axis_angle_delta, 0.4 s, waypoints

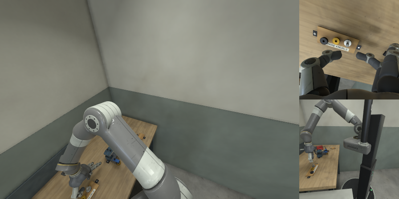R 426 376 97, -3 3 -100, 83 -56 -4, 39, tips 0 -33 158, 30 118 162, 0 30 160, -30 125 157. Base. Camera 18 116 937, 73 -39 -56, -47 -88 0

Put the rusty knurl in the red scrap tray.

position: 3.6 -10.9 6.9; rotation: -0.90 -0.43 0.05 0.8; gripper: 3.9; thumb: 0.0 0.0 -0.1; index: 0.0 0.3 -0.3; middle: 0.0 0.0 0.0; ring: 0.0 -0.1 0.0
base: 0.0 0.0 0.0
